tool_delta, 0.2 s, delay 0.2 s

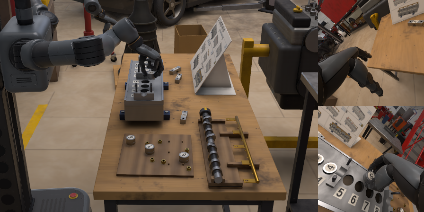R -33 691 1684, -2 100 0, 100 2 -1, 27, tips 17 24 123, 26 69 124, 6 67 124, -13 42 57. L -252 721 2252, -1 100 0, -77 0 -64, 96, tips 17 13 122, 29 -106 123, 6 -107 125, -18 -107 121. Base. Camera 865, 0 45 89, 100 0 0

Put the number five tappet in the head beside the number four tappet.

R546478523500501499485t501513497i499492498m500493498r500499500 L500500500
